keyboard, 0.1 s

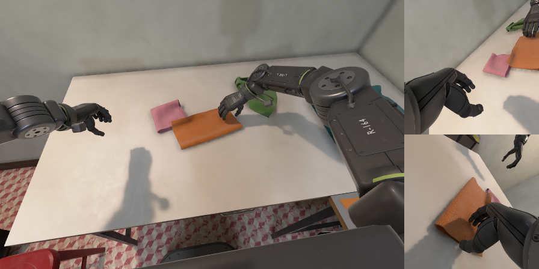R 116 573 503, -5 99 13, -95 -1 -30, 42, tips 13 12 104, 18 67 105, 3 66 105, -11 67 102, -23 69 92. L -298 446 349, 15 99 7, -11 8 -99, 36, tips 13 -15 104, 17 -64 106, 3 -63 105, -11 -63 102, -23 -66 92. Base. Head -9 54. Camera 1397, 0 81 58, 100 0 0

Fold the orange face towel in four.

-
